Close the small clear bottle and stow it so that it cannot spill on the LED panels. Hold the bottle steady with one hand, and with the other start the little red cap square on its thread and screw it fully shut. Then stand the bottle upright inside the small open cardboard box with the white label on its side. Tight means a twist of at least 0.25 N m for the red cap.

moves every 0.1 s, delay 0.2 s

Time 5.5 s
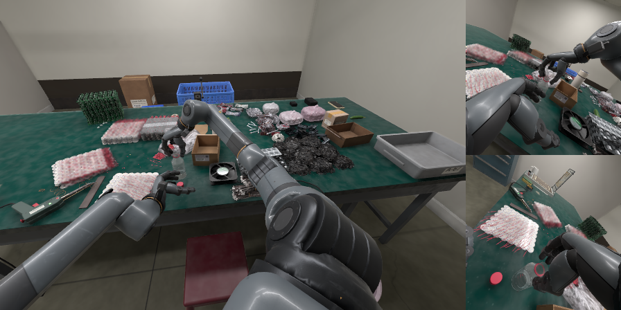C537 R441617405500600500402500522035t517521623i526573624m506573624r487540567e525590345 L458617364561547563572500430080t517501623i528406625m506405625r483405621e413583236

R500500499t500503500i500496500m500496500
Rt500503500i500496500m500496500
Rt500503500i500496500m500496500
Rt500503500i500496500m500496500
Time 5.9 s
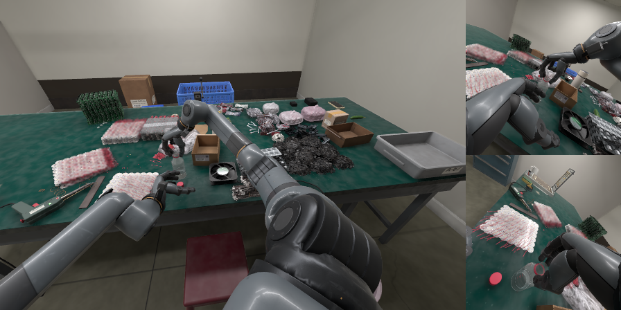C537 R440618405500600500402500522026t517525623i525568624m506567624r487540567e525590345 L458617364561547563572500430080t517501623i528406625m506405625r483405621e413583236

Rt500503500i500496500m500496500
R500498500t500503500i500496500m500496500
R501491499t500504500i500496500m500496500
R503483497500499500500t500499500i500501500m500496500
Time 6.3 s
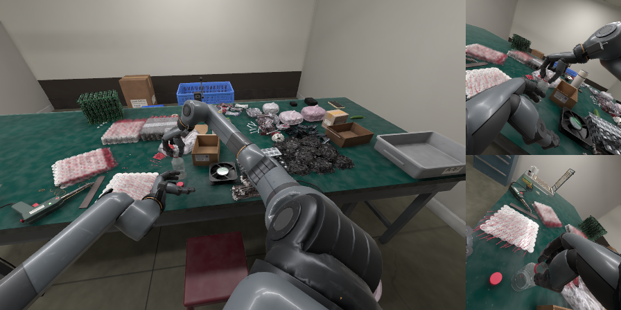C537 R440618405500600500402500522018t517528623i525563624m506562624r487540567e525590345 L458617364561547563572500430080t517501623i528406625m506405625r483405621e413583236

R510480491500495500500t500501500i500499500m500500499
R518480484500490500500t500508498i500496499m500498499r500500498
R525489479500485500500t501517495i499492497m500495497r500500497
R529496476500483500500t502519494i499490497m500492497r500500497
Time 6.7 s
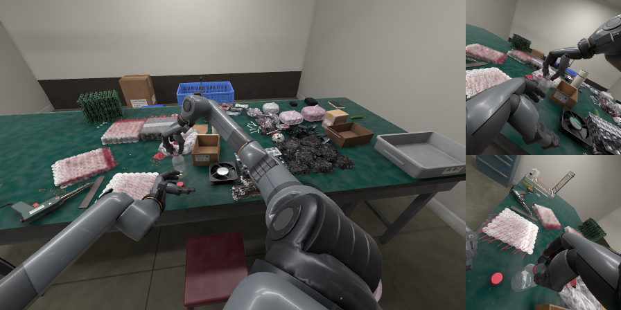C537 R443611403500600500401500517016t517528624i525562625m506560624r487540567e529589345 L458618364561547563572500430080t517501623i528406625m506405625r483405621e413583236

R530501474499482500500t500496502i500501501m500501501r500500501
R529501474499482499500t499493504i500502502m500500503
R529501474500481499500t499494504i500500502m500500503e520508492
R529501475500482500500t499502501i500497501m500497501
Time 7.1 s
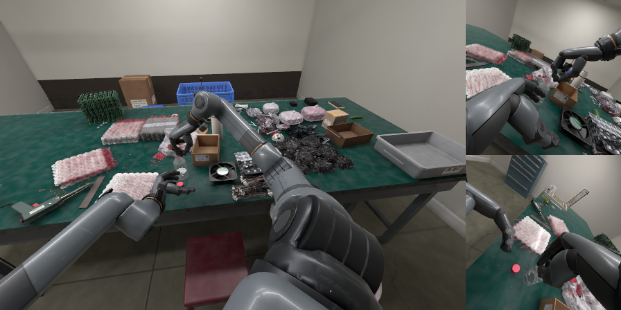C537 R455609392500600500400500492001t518539622i524556624m506556623r487540565e540591343 L458617364561547563572500430080t517501623i528406625m506405625r483405621e413583236

R519501483499488500500t500505500i500495500m500495500
Rt500506500i500495500
Rt501507498i500496498m500497498
R499500500500500500500t501513495i499493497m500494497r500500498
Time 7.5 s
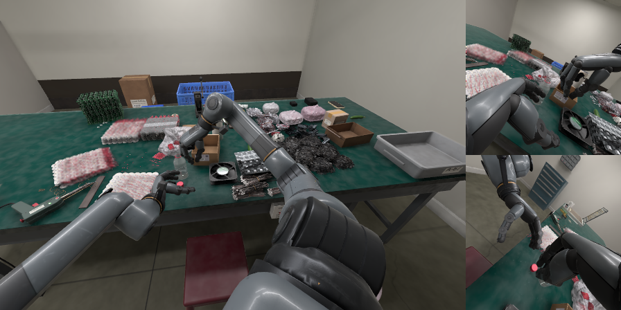C537 R465609384499600501404500472000t517539624i524554625m506553625r487540566e545593340 L458617364561547563572500430080t517501623i528406625m506405625r483405621e413582236

R494499506500503500500t501506497i500498499m500500499
R486499515500507500500t500486501i501515502m500517502r500500499
R479499522500509500500t500467502i503530502m500535502r500500501
R477499524500510500500t500463501i503533500m500536500r500500502
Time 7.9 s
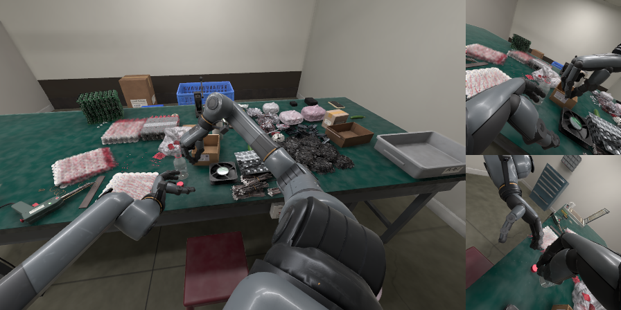C537 R463609386500600500403500475000t517542623i524553625m506551624r487540565e543592342 L458617365561547563572500430080t517501623i528406625m506405625r483405621e413583236

R476498525500511500500m500523499
R476498524500511500500i501511498
R476498524500511500500
R477498524500511500500
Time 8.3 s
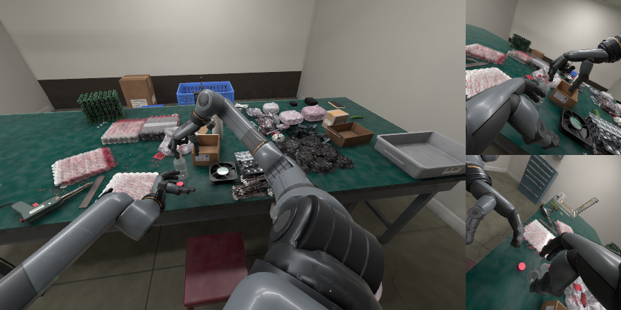C537 R453608396500600500401500490065t517506624i527587625m506589625r487540567e533588345 L458617364561547563572500430080t517501623i528406625m506405625r483405621e413583236

R479498522501510501500
R482499518501508501500
R488500511500506500500
R495499505
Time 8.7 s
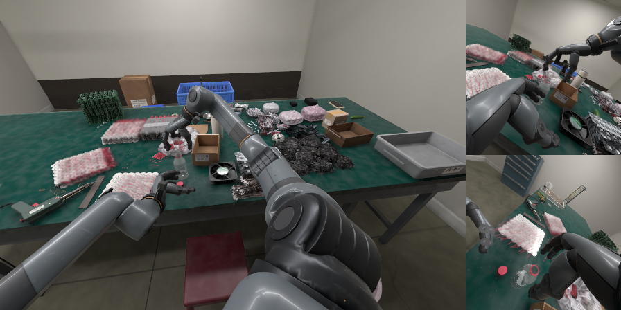C537 R444608406500600500400500504070t517503624i527590625m506590625r487540567e523583348 L458617364561547563572500430080t517501623i528406625m506405625r483405621e413583236

hold
hold
R500502499t500501500
R501511496t500503500i500499500m500499500e502510496
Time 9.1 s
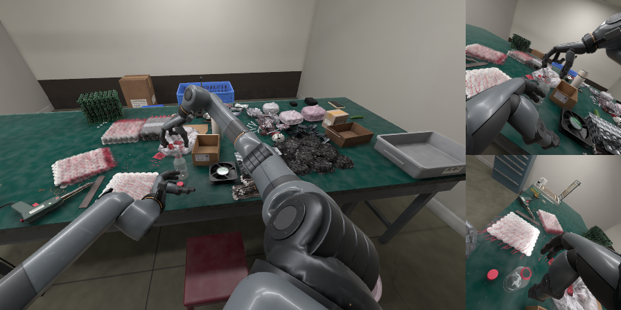C537 R442608408500600499400500508070t517503624i527590625m506590625r487540567e522582348 L458617364561547563572500430080t517501623i528406625m506405625r483405621e413582236

R501521493t500509500i500496500m500496499r500500498
R501526493t500503500i500498500m500498500r500499500
R500527495t500499500r500500501
R500527497i500501500r500500501
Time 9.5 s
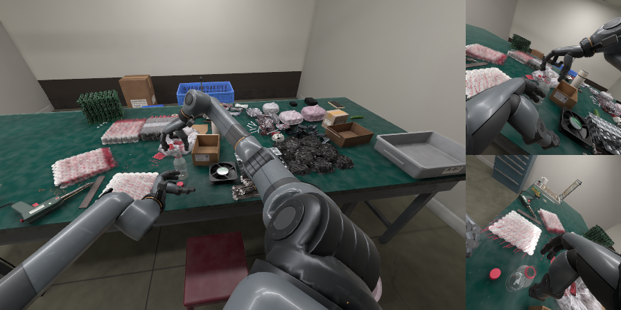C537 R442614406500600499400500508062t517509624i527587625m506587624r487540566e523587346 L458617364561547563572500430080t517501623i528406625m506405625r483405621e413582236

R500525499
R500520500
R500515500
R501508500
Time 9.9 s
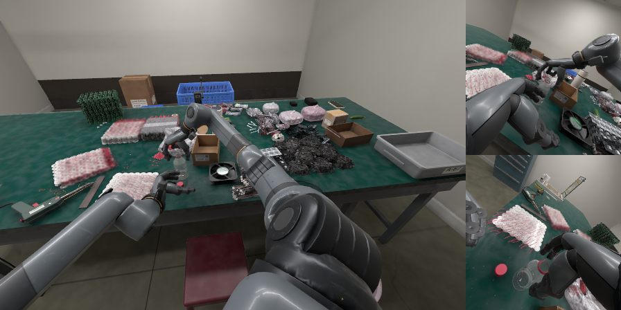C537 R442625405500600499400500508065t517506624i527588625m506588625r487540567e524591344 L458617364561547563572500430080t517501623i528406625m506405625r483405621e413583236

hold
hold
hold
R500500500
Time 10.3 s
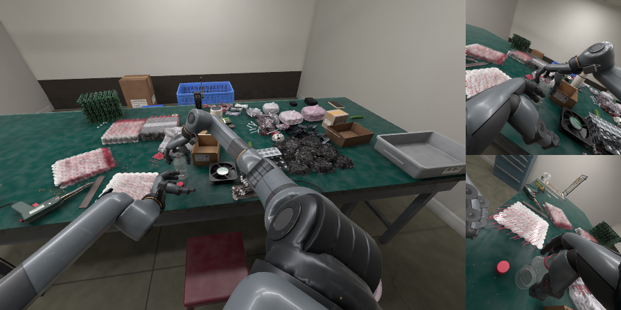C537 R442628405500600499400500508065t517506624i527588625m506588625r487540567e524592344 L458617364561547563572500430080t517501623i528406625m506405625r483405621e413583236

Rt500506500i499495500m500494500
Rt500511500i499489500m500489500
Rt500512500i499488500m500488500
Rt500511500i499488500m500488500
Rt500499500i500499500m500500499
Rt501507499i500497499m500499499r500500499
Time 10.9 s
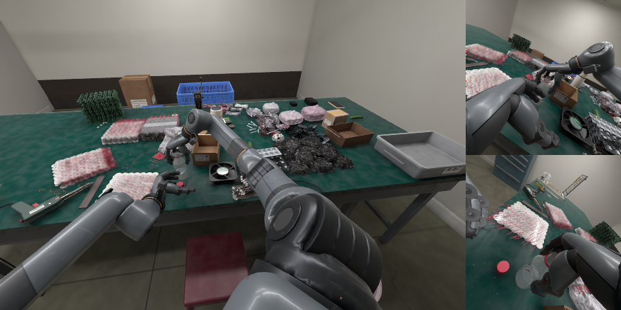C537 R442628405500600499400500508046t517515624i526578625m506577625r487540567e524592344 L458617364561547563572500430080t517501623i528406625m506405625r483405621e413583236

Rt502516497i500494498m500496498r500500497
Rt502521496i499491498m500492498
Rt501518497i499490499m500492498r500500497
Rt501520496i499487498m500489497r500500497
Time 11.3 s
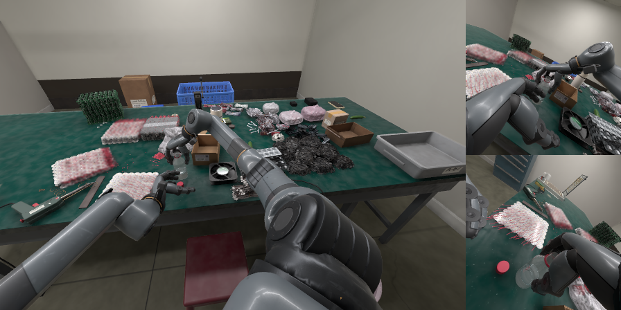C537 R442628405500600499400500508044t517517623i526578624m506576624r487540565e524592344 L458617364561547563572500430080t517501623i528406625m506405625r483405621e413583236

Ri499486498r500500497
Rr500500497
Rt502520496i499488498m500490498r500500497
R500498500
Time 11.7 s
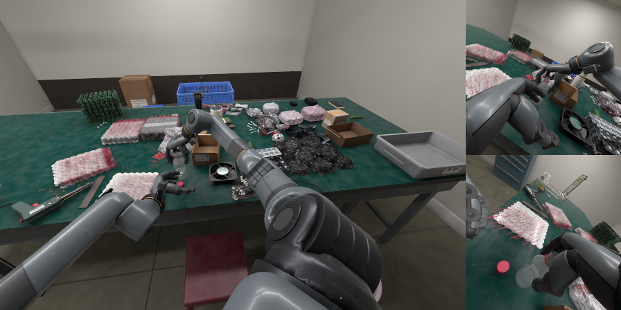C537 R442628405500600499400500508041t516517623i526576624m506574624r487540561e524592344 L458617364561547563572500430080t517501623i528406625m506405625r483405621e413583236

R500495500r500501498
R500492500
R500491499
R500493499r500501499
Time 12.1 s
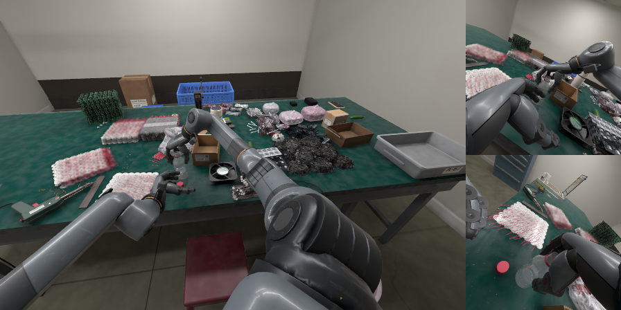C537 R442627405500600499400500508041t516517623i526576624m506574624r487541558e524591344 L458617364561547563572500430080t517501623i528406625m506405625r483405621e413583236

R500496500
hold
hold
hold
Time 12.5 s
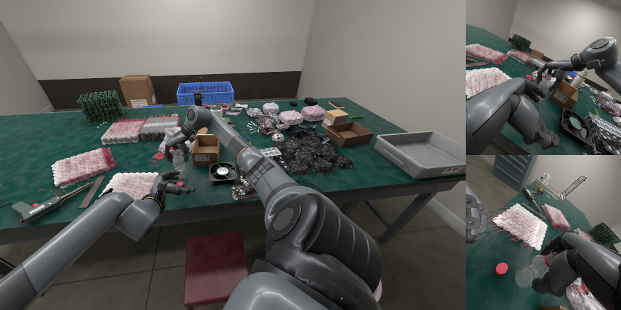C537 R442625405500600499400500508041t516517623i526576624m506574624r487542557e524590344 L458617364561547563572500430080t517501623i528406625m506405625r483405621e413583236

R507499497 L498498497
R515499494 L495496495
R523499492 L494495493
R526499490 L495495493
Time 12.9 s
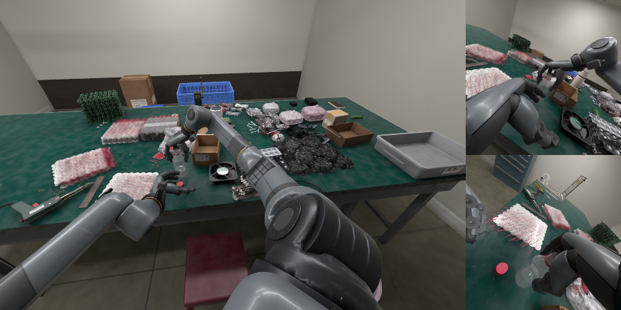C537 R444625405500600500400500508041t516517623i526576624m506574624r487542557e528591344 L458617364561547563572500430080t517501623i528406625m506405625r483405621e412582235

R527499486e528511491 L495495494
R526500482500500500500 L494496494
R523500478 L497497496
R520499476
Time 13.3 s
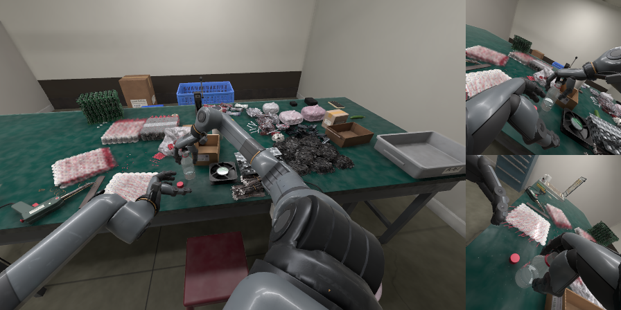C537 R455624400500600500400500508041t516517623i526576624m506574624r487542557e540595340 L455615361561547563572500430080t517501623i528406625m506405625r483405621e409581232

R518499474
R517500475
R516501476
R515502478
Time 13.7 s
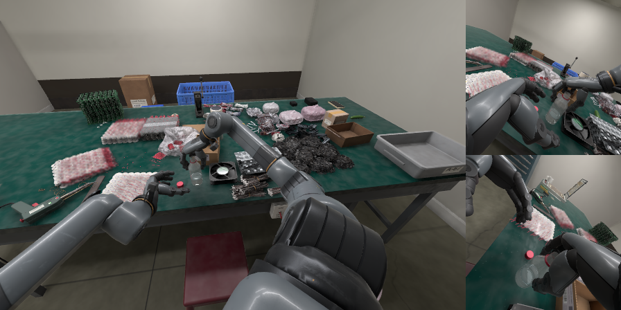C537 R464624389500600500400500508041t516517623i526576624m506574624r487542557e552598335 L455614360561547563572500430080t517501623i528406625m506405625r483405621e409581232

R512504481
R509506486
R506508491
R504508495
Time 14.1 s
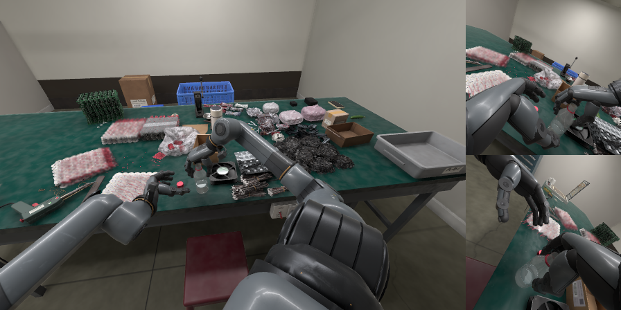C537 R470625380500600500400500508041t516517623i526576624m506574624r487542557e560600329 L455614361561547563572500430080t517501623i528406625m506405625r483405621e409581232

R502505498
Rt503520496m500490497r500501499
hold
hold
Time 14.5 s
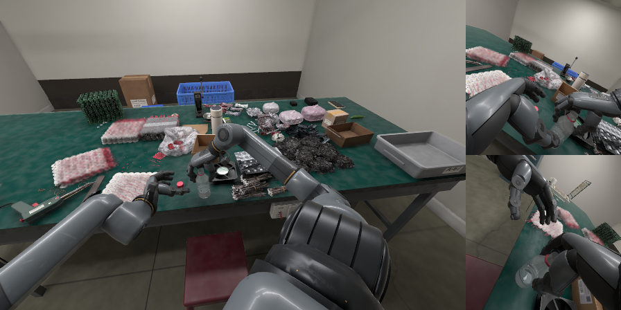C537 R471628379500600500400500508041t516517623i526576624m506574624r487542557e561601328 L455614361561547563572500430080t517501623i528406625m506405625r483405621e409581232

hold
hold
hold
hold
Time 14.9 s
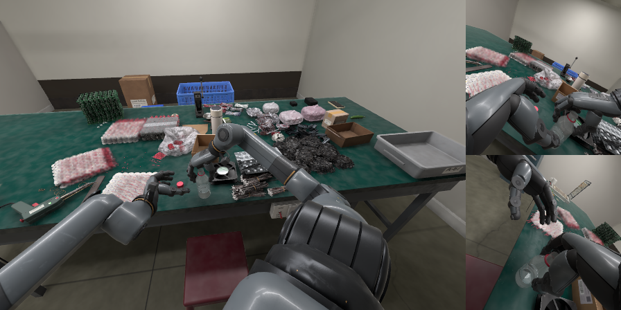C537 R471628379500600499400500508041t517517623i526576624m506573624r486543556e561601328 L455614361561547563572500430080t517501623i528406625m506405625r483405621e409581232

R500501500t501511499i500494500m500495499 Lt500498500i500501500r500504500
Rt500501500i500499500m500499500 Lt500491501i500505501m500502500
Rt500499500i500501500m500501500 Lt500497500i500503500r500501500
Rt500499500i500502500m500502500 Lt500495500i500503500r500501500
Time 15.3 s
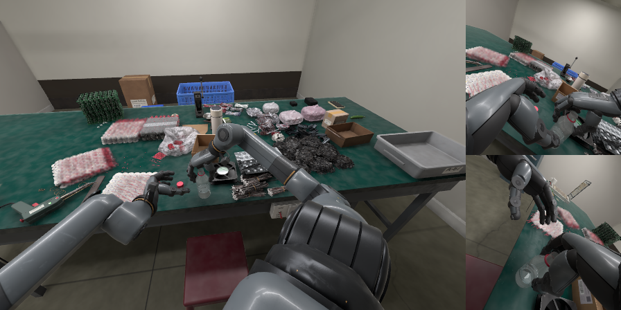C537 R471628379500600499400500508042t517517624i526576625m506574624r486543556e561601328 L455614361561547563572500430078t517500623i528406625m506405625r483407621e409581232

Rt500499500i500502500m500502500 Lt500488500i500507500m500504500
Rt500499500i500503500m500503500 Lt500502500i500499500m500502500
Rt500493500i501508500m500510500r500499504
Rt500493500i501507500m500509500r500497506
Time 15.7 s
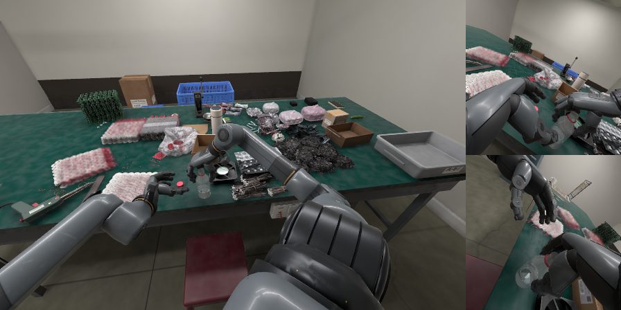C537 R471628379500600499400500508047t517514624i526579625m506576624r486543556e561601328 L455614361561547563572500430063t517490624i527413625m506408625r483408621e409581232

Rt500495500i500504500r500497507
Rt500499500r500499505
R500492499r500500504e498500500
R500479499e498496504
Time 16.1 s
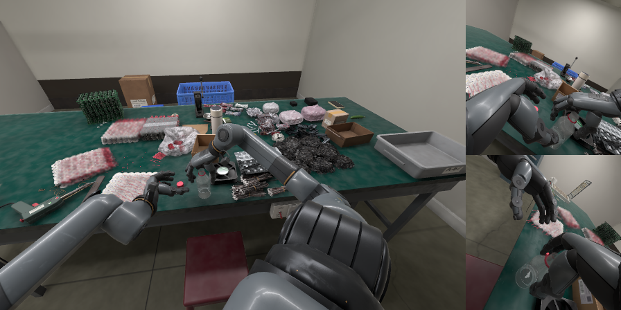C537 R471628379500600499400500508061t517507624i527586625m506585624r487540563e561601328 L455614361561547563572500430072t517498624i528409625m506409625r483408621e409581232

R499465500501499500500r500500502e497489510
R498455500500498500500e495484516
R491458503500494500500e487483520
R482473507500487500500e475486523
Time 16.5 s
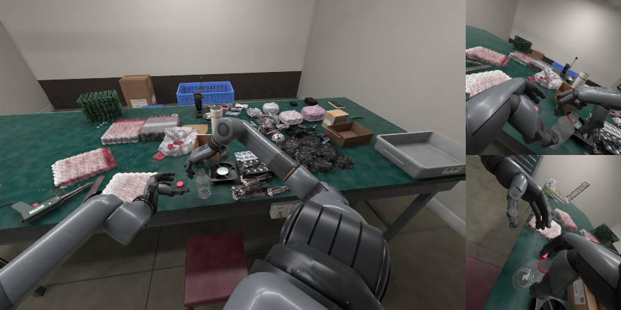C537 R471618379500600500400500507061t517508624i527586625m506585624r487540566e560597332 L455614361561547563572500430073t517498624i528409625m506409625r483408621e409581232

R475487511500483500500e467488522
R472496512500481500500e464490519 L500500500
R472499511500481500500e462490517 L505503504
R473500510500481500500e461490515 L514510512
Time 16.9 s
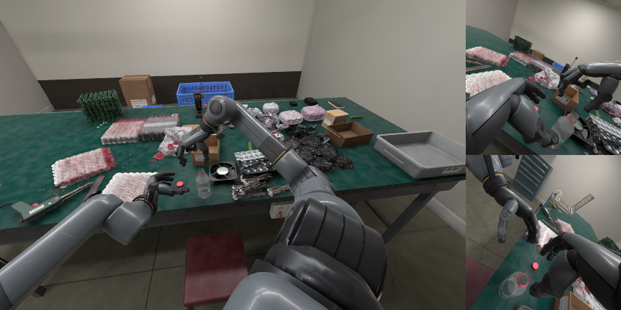C537 R463607382500600500401500487061t517508624i527586625m506585624r487540566e547591341 L455614360561547563572500430073t517498624i528409625m506409625r483408621e409581232

R474500511501481500500e459489513 L521515519
R474501512501481500500 L524517522
R476510510500482500500 L524517522
R481525507500483500500 L523517522e530499524
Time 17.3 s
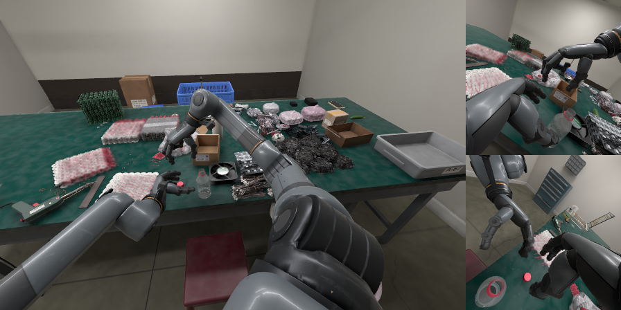C537 R451607387500600500409500460061t517508624i527586625m506585624r487540566e529586346 L461619366562547563572500430073t517498624i528409625m506409625r483409621e417584239

R489539504501486500500 L520515520500500500500e528494522
R495545502501490501500 L517512517e526496519
R499542501500493501500 L512508511e518499511
R500534500500495500500 L505503504e508500504
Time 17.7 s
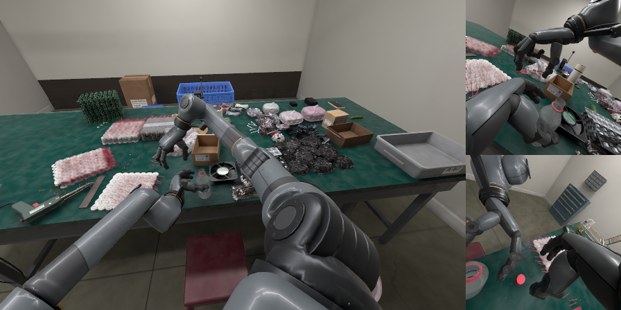C537 R444620389500600500421500439061t517508624i527586625m506585624r487540566e519586346 L471626376562547563571500430073t517498624i528409625m506409625r483409621e429583248

R500523499501496500500 Le502501500
R499510499
hold
hold
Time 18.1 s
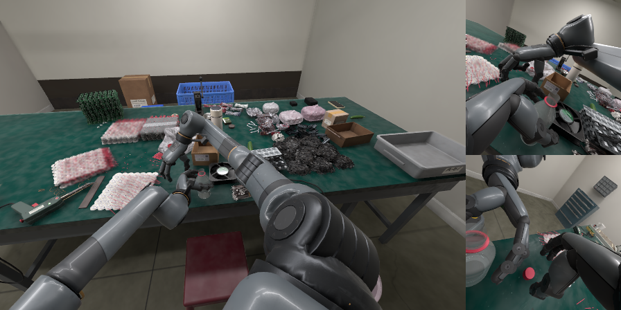C537 R444633389500600500425500434061t517508624i527586625m506585624r487540566e516588345 L473627377562547563571500430073t517498624i528409625m506409625r483409621e431583250

R501500500
R500505499t500505500i500495500m500495500 L499499499t500495500i500505500m500505500r500505500
R499514498 L498498497t500489500i499511500m500511500r501511500
R499521498t500505500i500495500m500495500 L498498497t500489500i499511500m500512500r501512500
